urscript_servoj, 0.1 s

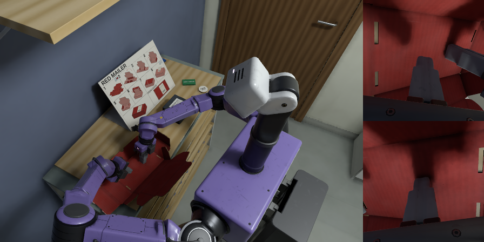R joints 68 23 93 86 55 81 40, 503 11 888, 0 29 -96, -1 -96 -29, 0. L joints 109 37 42 98 132 38 11, 502 101 922, 0 -53 -85, -1 -85 53, 0. Torso joints 824. Base. Camera 2 406 1927, 37 -52 -77, -80 -60 2
servoj([1.1888, 0.4047, 1.6284, 1.5058, 0.9581, 1.4091, 0.6905]) # right
rq_move(255) # right
servoj([1.9042, 0.6388, 0.7245, 1.7166, 2.3054, 0.6576, 0.1870]) # left
rq_move(255) # left
set_torso([0.824])
set_base([0.000, 0.000, 0.0000])

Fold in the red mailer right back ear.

servoj([1.1642, 0.3908, 1.6205, 1.4742, 0.9519, 1.3818, 0.6850]) # right
servoj([2.0073, 0.8520, 0.6726, 1.7895, 2.2991, 0.7994, 0.0047]) # left
set_torso([0.823])
set_base([0.000, 0.000, -0.0001])
